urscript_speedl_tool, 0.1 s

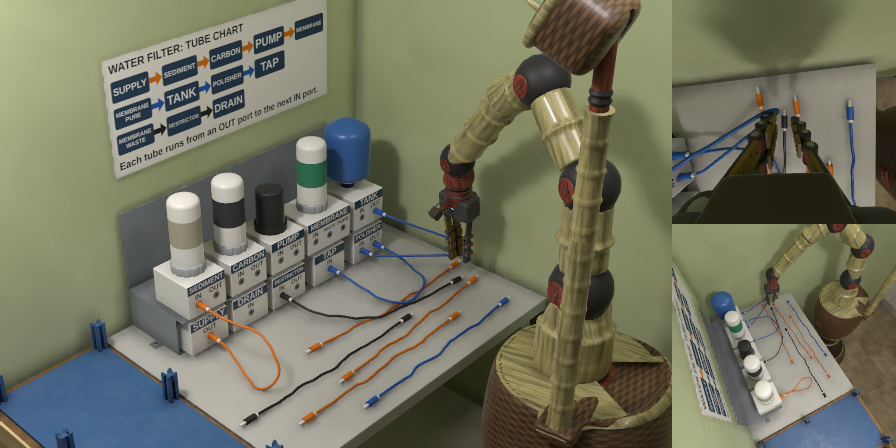R 310 1332 2161, 10 99 12, 67 2 -74, 23. Camera 1418, 0 50 87, 100 0 0

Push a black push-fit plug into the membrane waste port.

speedl(in_tool([-0.070, 0.006, 0.068, -0.13, 0.05, 0.08]), a=5)
rq_move(216)
